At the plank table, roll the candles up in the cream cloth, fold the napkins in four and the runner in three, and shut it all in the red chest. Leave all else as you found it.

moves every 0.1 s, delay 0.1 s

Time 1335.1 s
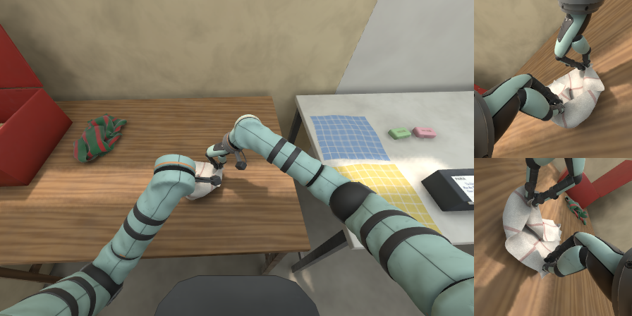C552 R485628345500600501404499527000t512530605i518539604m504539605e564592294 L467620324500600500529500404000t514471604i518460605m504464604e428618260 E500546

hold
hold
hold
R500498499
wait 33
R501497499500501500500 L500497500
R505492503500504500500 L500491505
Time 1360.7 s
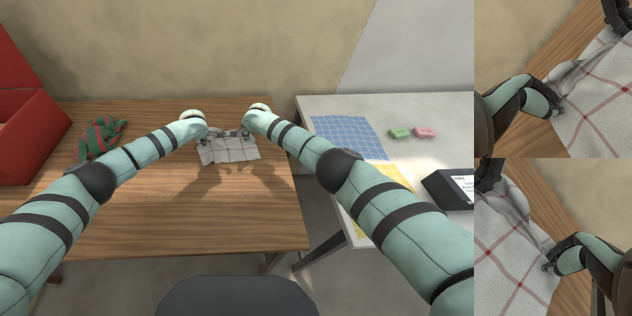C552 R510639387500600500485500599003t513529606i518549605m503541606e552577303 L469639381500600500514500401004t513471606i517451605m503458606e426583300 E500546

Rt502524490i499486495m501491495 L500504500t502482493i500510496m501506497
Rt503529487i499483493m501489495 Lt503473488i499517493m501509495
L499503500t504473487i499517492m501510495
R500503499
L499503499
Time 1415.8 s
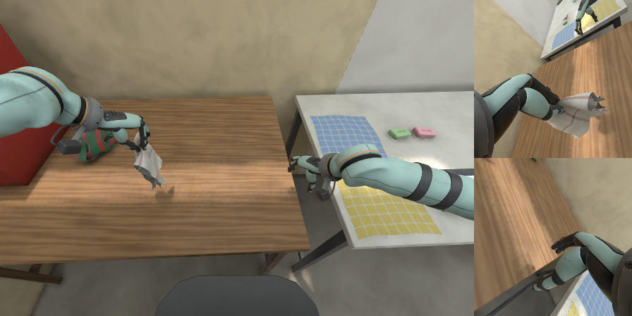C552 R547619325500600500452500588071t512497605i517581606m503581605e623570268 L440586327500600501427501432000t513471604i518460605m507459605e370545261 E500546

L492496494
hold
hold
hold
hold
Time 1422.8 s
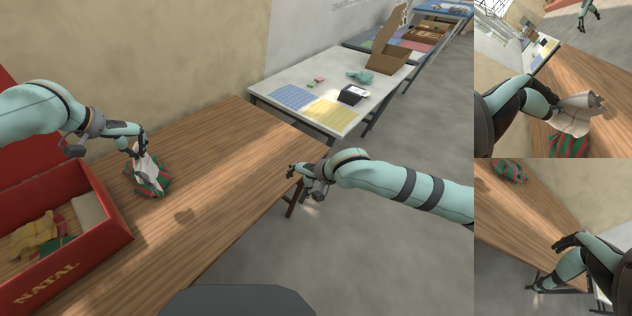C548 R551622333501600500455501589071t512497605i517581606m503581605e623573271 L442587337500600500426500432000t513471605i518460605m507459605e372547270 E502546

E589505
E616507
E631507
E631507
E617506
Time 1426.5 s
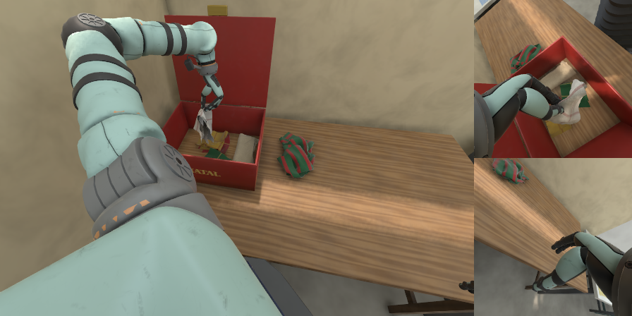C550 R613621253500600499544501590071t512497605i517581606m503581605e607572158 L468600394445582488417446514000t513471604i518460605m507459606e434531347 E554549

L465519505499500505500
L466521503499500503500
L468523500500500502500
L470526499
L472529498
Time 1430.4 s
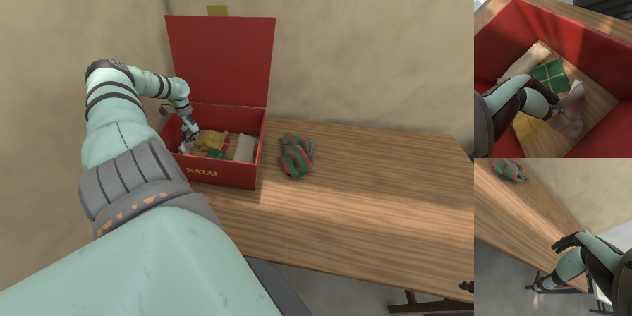C550 R613621253500600499544501590071t512497605i517581606m503581605e607572158 L447638393455589493414459530000t513471604i518460605m507459606e432549348 E554549

L515503495500498499500e504502503
L515504495500498499500e504503503
L515505495500498499500
L514505495500498499500
L515505495500498499500
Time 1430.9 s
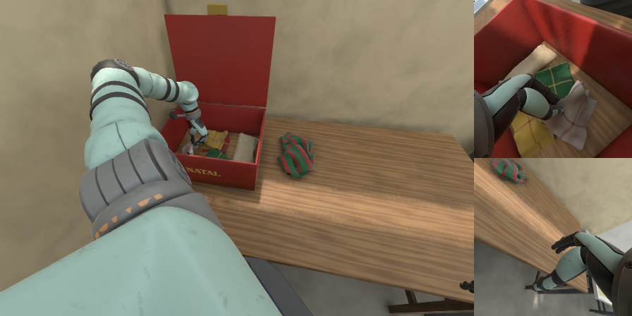C550 R613621253500600499544501590071t512497605i517581606m503581605e607572158 L456641391457590491412461527000t513471604i518460605m507459606e434550349 E554549

L514506495500498499500
L513507495500498499500
L513508495500498499500
L513509496500498498500
L512510496500498498500
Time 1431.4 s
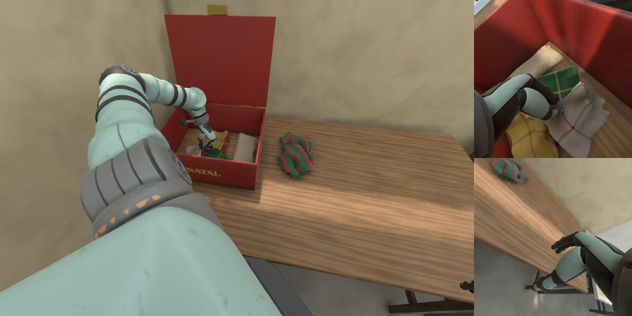C550 R613621253500600499544501590071t512497605i517581606m503581605e607572158 L464646389459591489410463524000t513471604i518460605m507459606e436554350 E554549

L511510496500498499500
L511510496500497499500
L510511496500497499500
L509511496501497499500
L510512496501497499500
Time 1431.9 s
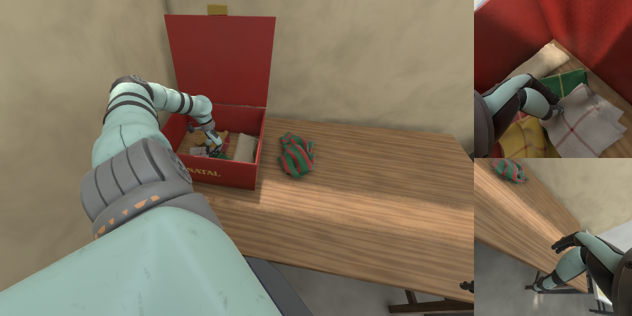C550 R613621253500600499544501590071t512497605i517581606m503581605e607572158 L470654387462591486409464519000t513471604i518460605m507459606e438560350 E554549

L510511496500497499500
L508507497
L506504498
L503501498
hold
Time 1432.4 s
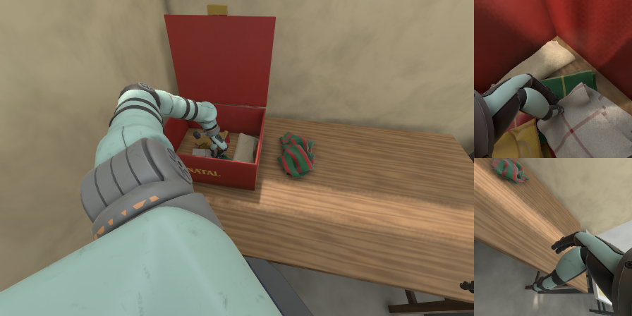C550 R613621253500600499544501590071t512497605i517581606m503581605e607572158 L474658386463592485408465517000t513471604i518460605m507459606e440564351 E554549

hold
hold
L502498499
L504498499
L505498499
L505497499500500499500
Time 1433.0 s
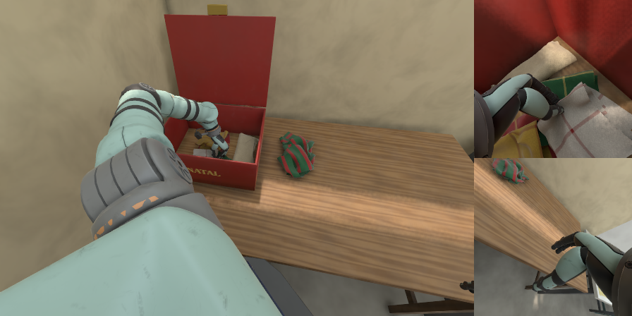C550 R613621253500600499544501590071t512497605i517581606m503581605e607572158 L475658386463592485408465517000t513471604i518460605m507459606e441564351 E554549

L504497499
L504498499
L505498499
L505498499500500499500
L505498499
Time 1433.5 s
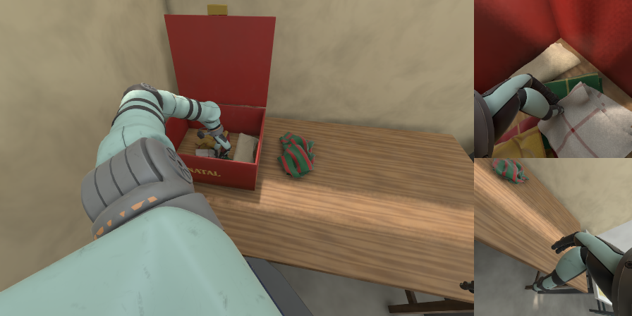C550 R613621253500600499544501590071t512497605i517581606m503581605e607572158 L478658386464592485407466517000t513471604i518460605m507459606e442565351 E554549

L504498499
L502498499
hold
L500498499
hold
Lt503472487
L501498499500500498500t502480492i498509495m497504496
L502498498500499495500t501495498i500495500m497494499
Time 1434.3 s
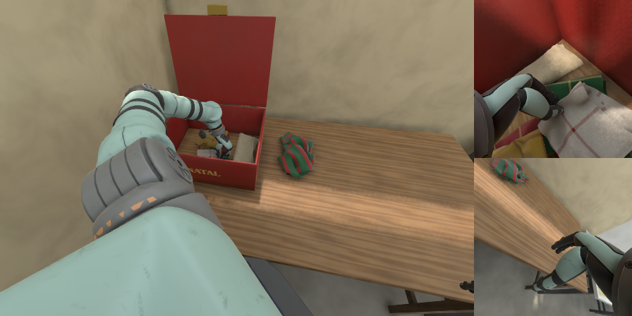C550 R613621253500600499544501590071t512497605i517581606m503581605e607572158 L479658386464592485407467517000t513471604i518460605m507459606e442565351 E554549

L502498498500499495500t500506500i501485500m498487500
L502498498500499496500t501509500i502486500m499488500
L502498498499499495500i502487500m499488500
L502498499499499495500i501494500m499494500
L502498499500499495500t500501500i500498500
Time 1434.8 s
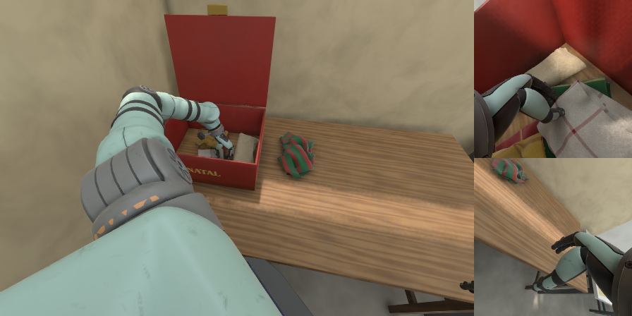C550 R613621253500600499544501590071t512497605i517581606m503581605e607572158 L481657386474595483404476515021t513478604i518444605m504445605e441566350 E554549

L503497498500499495500e496506497
L502497498500499495500
L501498498500499495500
L502498498500499495500e496508496
L503497499499499495500
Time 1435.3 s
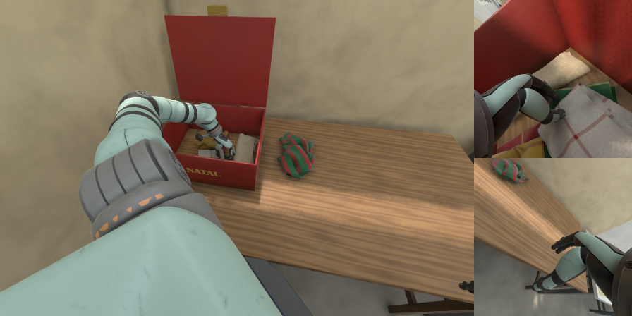C550 R613621253500600499544501590071t512497605i517581606m503581605e607572158 L483657386483597483402485514022t513478604i517443605m503443605e438569348 E554549

L503497498499499496500
L502496498500499496500e495505496
L501489499e492501496
L500481498e491493498
L498473500501501501500e490485499
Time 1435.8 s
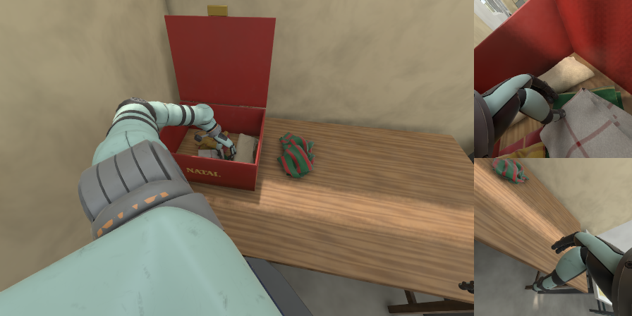C550 R613621253500600499544501590071t512497605i517581606m503581605e607572158 L484654385489598482401492512022t513478604i517443605m503443605e435569346 E554549

L496468502502501502500
L493467504504500504500
L490468505504501504500
L489469505504501504500
L490471505504501505500
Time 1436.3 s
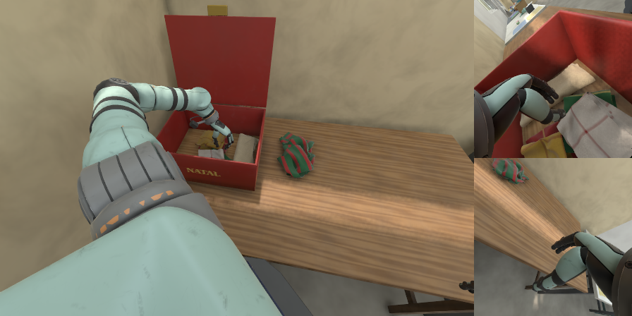C550 R613621253500600499544501590071t512497605i517581606m503581605e607572158 L480638388484598488402485513022t513478604i517443605m503443605e430554347 E554549

L491476504503501504500
L494483503502500502500
L497491501501500501500
hold
hold
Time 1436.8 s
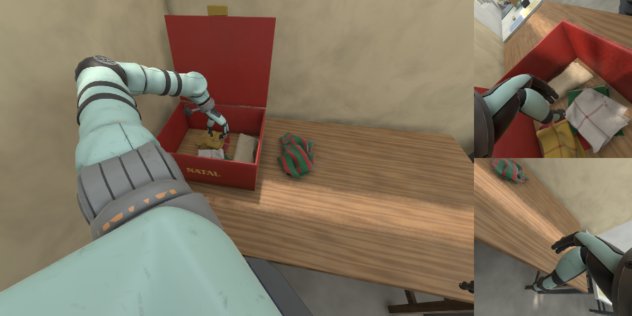C550 R613621253500600499544501590071t512497605i517581606m503581605e607572158 L477629390478597493403479513022t513478604i517443605m503443605e429547346 E554549

hold
L504487498502497499500t500507500i500494500m500494500
L509475498504495498500t500511500i500490500m500489500
L514467497504493497500
L518463496505491496500
L522467497505489496500
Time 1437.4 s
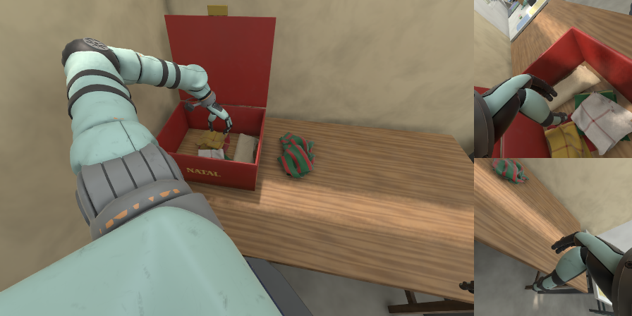C550 R613621253500600499544501590071t512497605i517581606m503581605e607572158 L482618390482598496402482503041t513487604i517434605m503433605e431531344 E554549

L526475497503488497500
L528485498502486497500
L529493499501485497500
L529498500501485498500
L530500500501485498500
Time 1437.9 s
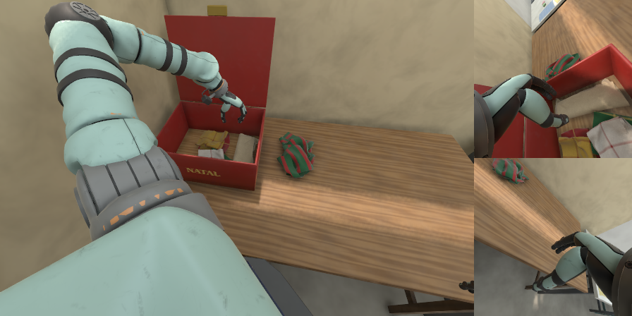C550 R613621253500600499544501590071t512497605i517581606m503581605e606572158 L497610389487599497404487477044t513489604i517433605m503432605e431531345 E554549

L531501499501485497500
L532501499502485497500
L533500499502485498500
L532500498501485498500
L531501498501485498500
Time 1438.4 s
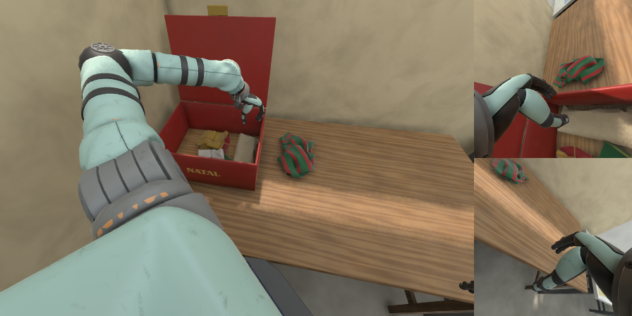C550 R613621253500600499544501590071t512497605i517581606m503581605e607572158 L515611390492600496414491450044t513489604i517433605m503432605e436546350 E554549

L530501499502485498500
L523501499502488498500
L516500498501492498500
L508499498
hold
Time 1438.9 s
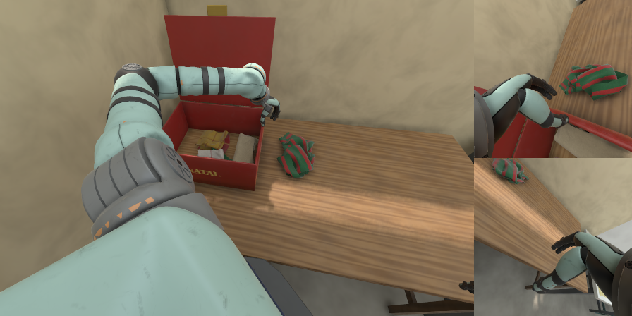C550 R612621253500600499544501590071t512497605i517581606m503581605e606572158 L529612389496600497426495433044t513489604i517433605m503432605e443555353 E554549

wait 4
L499499499
hold
hold
L503502500500495500500
L508507501501490500500
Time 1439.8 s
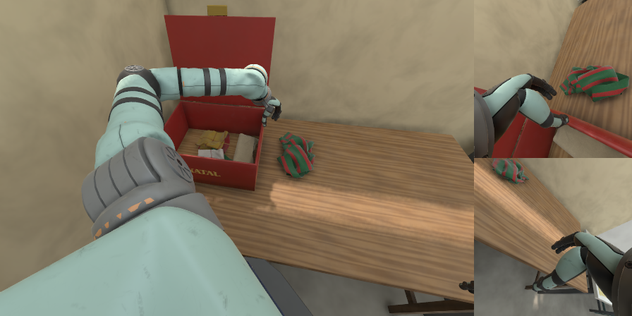C550 R613621253500600499544500590071t512497605i517581606m503581605e606572158 L529612390497600497427495432044t513489604i517433605m503432605e444556353 E554549

L512510502501487500500
L515512502501485499500
L515513502501485499500
L515512503502485500500
L515512502502484500500
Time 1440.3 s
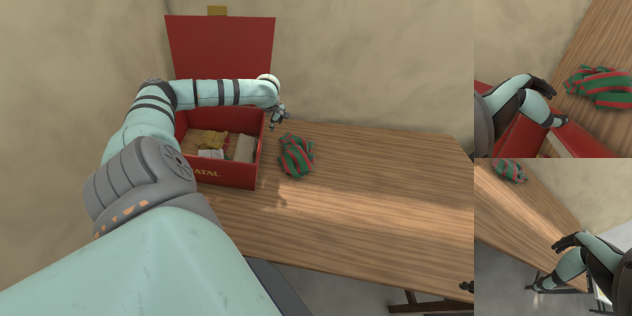C550 R612621253500600499544501590071t512497605i517581606m503581605e606572158 L536619391498600497448496415044t513489604i517433605m503432605e454567355 E554549

L515512502502484499500
L515513502502484499500
L515513502501484500500
L514513502501484500500
L514512503502485499500
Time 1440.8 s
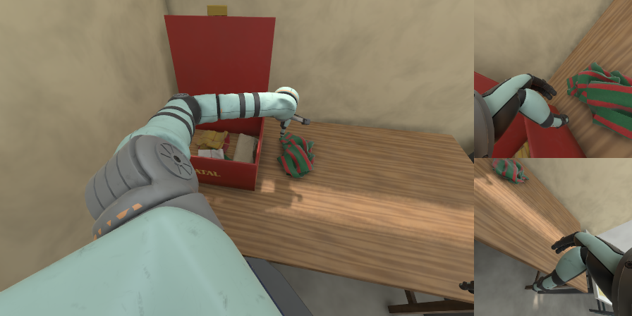C550 R612621253500600499544501590071t512497605i517581606m503581605e606572158 L545627393499600498476498403044t513489604i517433605m503432605e468576354 E554549

L511509502502489499500
L507506500501493500500
L503502499501496500500
hold
hold
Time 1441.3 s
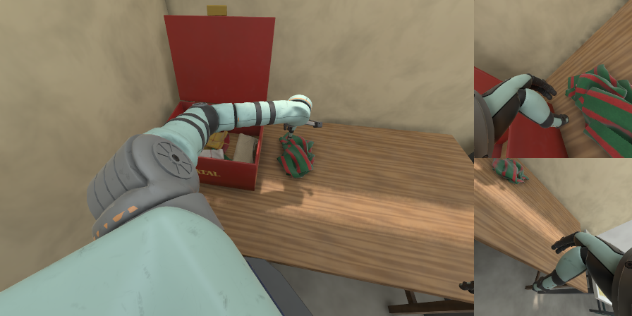C550 R612621253500600499544500590071t512497605i517581606m503581605e606572158 L549632394500600500492500400044t513489604i517433605m503432605e475580352 E554549

L498505494500496500500t500497500i500502500m500503500
L497513488500492500500t500496500m500501500
L496518484500489500500t501487499i500507500m500504500
L496521481500488500500t500498500i500501500m500501500
L496523480500487500500t501491499i500506500m500504500
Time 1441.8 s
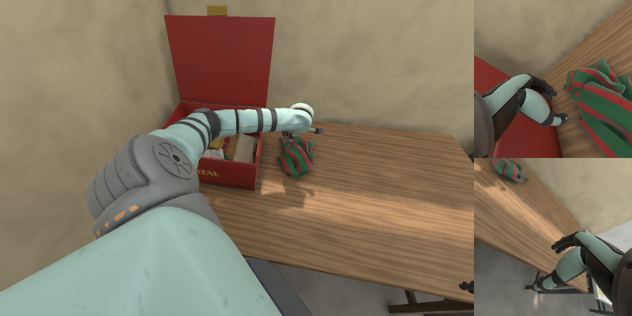C550 R612621253500600499544501590071t512497605i517581606m503581605e606572158 L548638389500600500506500400034t513482604i517437605m503435605e476586349 E554549

L496522480500487500500t500505500i500498500m500501500
L496517484500490500500e507510493
L496512489500494500500t499506501i500497500
L498505494500497500500
hold
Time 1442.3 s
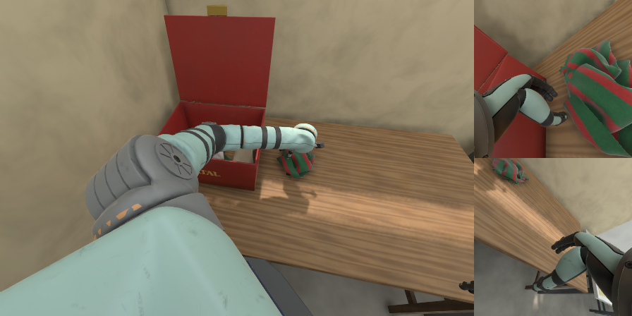C550 R612621253500600499544500590071t512497605i517581606m503581605e606572158 L547649381500600500523500403037t513485604i517436605m503436605e479591345 E554549

hold
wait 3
L500498500
hold
hold
hold
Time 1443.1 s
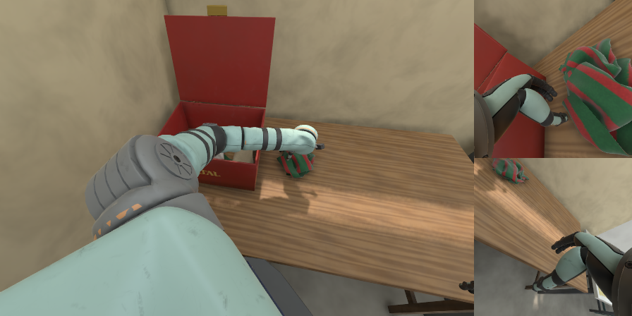C550 R612621253500600499544500590071t512497605i517581606m503581605e606572158 L547649381500600500524500403037t513486605i517436605m503436605e479591345 E554549

L500498499498504500500t500494500i500504500m500505500
L502498499497509501500
L504497499496512501500t500495500i500504500
L505497499495514501500t500496499m500501500
L505497500495515501500t501491498i500505499m500502499
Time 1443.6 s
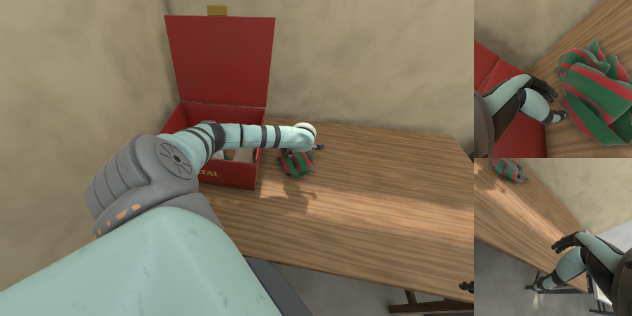C550 R612621253500600499544500590071t512497605i517581606m503581605e606572158 L549648381498600494506494400027t513480604i517440605m503441605e478589347 E554549

L505497500495515501500t500499500i501500500m501500500
L505497499495514501500t500496500i500502500m500502500
L505497499495514501500t499505501i500499501m500499501
L505497500495514501500
L505497500495514501500m500499500
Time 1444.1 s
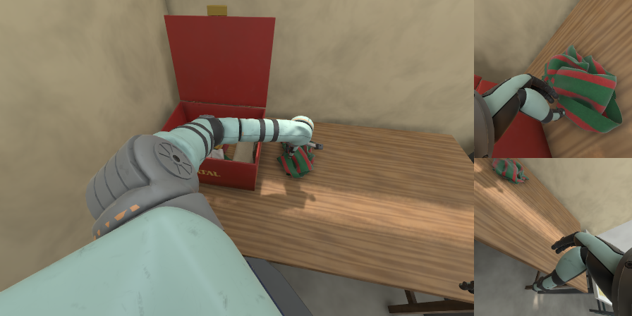C550 R612621253500600499544500590071t512497605i517581606m503581605e606572158 L552648380492599486479484404024t513478604i518441605m503441605e478586349 E554549

L505497499494515501500t500502500
L505497499494515501500
L505497499495515501500
L505497499495514501500
L505498499495514501500
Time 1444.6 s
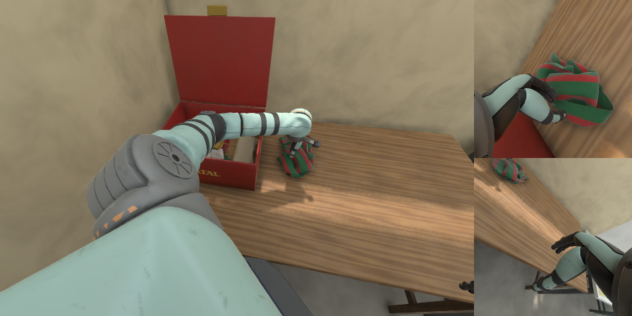C550 R612621253500600499544500590071t512497605i517581606m503581605e606572158 L555647380484596479453474416027t512480604i518441605m503441605e479584350 E554549

L505498499495515501500
L506497498495515501500
L505497498495514502500
L503499499496515502500
L502502499497515503500
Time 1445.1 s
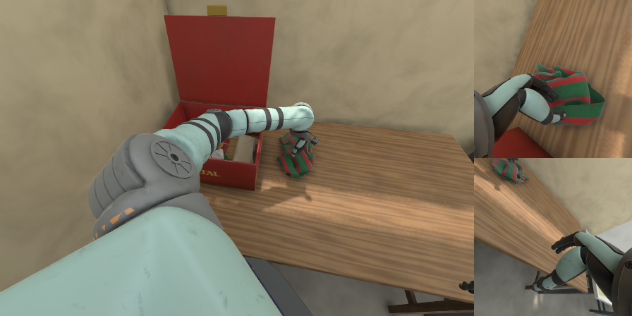C550 R612621253500600499544500590071t512497605i517581606m503581605e606572158 L557647380474594476432465435027t512480604i518441605m503441605e484583349 E554549

L501503499497514504500
L500502499498514504500
L500503499498515503500
L500503499498515503500
L500503498498515504500
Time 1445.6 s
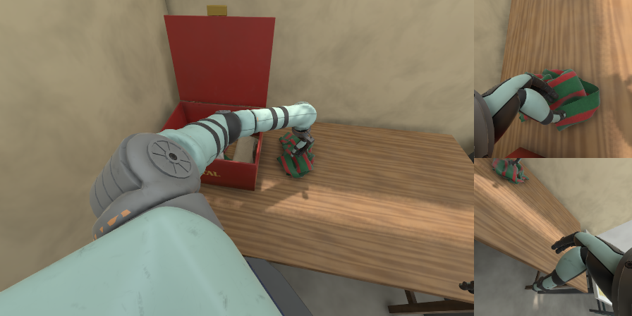C550 R612621253500600499544500590071t512497605i517581606m503581605e606572158 L558649380462590481420457459027t512480604i518441605m503441605e491583348 E554549

L500503498498514504500
L500502499498511503500
L499501499499508502500
hold
hold
